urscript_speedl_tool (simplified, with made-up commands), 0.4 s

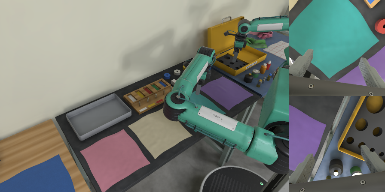R 610 739 1266, 0 100 0, 33 0 94, 93. L 307 747 939, 0 100 0, 33 0 94, 92. Base. Camera 1748, 0 65 76, 100 0 0

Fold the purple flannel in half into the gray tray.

right: speedl(in_tool([-0.026, -0.072, 0.041, 0.00, 0.00, -0.54]), a=5)
right: rq_move(70)
left: speedl(in_tool([-0.063, 0.073, 0.039, 0.01, 0.00, -0.55]), a=5)
left: rq_move(70)
set_base([0.000, 0.000, 0.000])
